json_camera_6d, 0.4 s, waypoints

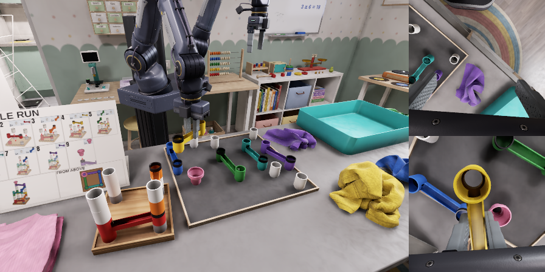R -43 -8 719, -1 86 50, 85 27 -45, 21. L 222 -386 914, -1 87 50, 56 -41 72, 110. Base. Camera 1298, 1 -87 -50
{"right": {"position": [-0.043, -0.008, 0.719], "rotation": [0.520, -0.427, 0.740, 0.854, 0.268, -0.446], "gripper": 0.021}, "left": {"position": [0.222, -0.386, 0.914], "rotation": [-0.830, -0.283, 0.480, 0.557, -0.411, 0.721], "gripper": 0.110}, "base": [0.000, 0.000, 0.000]}

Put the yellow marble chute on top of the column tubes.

{"right": {"position": [-0.136, 0.018, 0.634], "rotation": [0.865, -0.247, 0.437, 0.502, 0.429, -0.751], "gripper": 0.016}, "left": {"position": [0.222, -0.386, 0.914], "rotation": [-0.830, -0.283, 0.480, 0.557, -0.411, 0.721], "gripper": 0.110}, "base": [0.000, 0.000, 0.000]}
